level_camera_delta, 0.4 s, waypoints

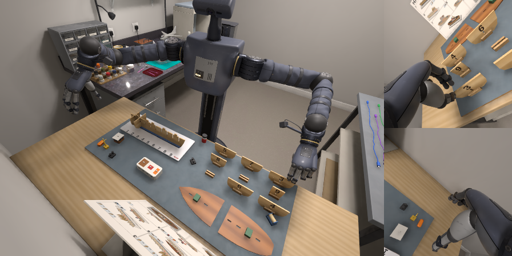R -405 436 595, 0 100 0, -46 0 -89, 96, tips 15 -12 123, 21 106 124, 4 106 125, -13 107 122, -28 104 102. L 429 582 377, 8 98 -20, 56 12 82, 13, tips 15 -33 125, 24 -61 125, 7 -61 126, -10 -40 66, -21 -39 60. Base. Camera 671, 4 67 74, 100 -6 0

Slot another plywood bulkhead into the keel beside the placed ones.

R500500500t500500500 L499526501501501499501t500501500m500500500r500500500l500500500 B500500500
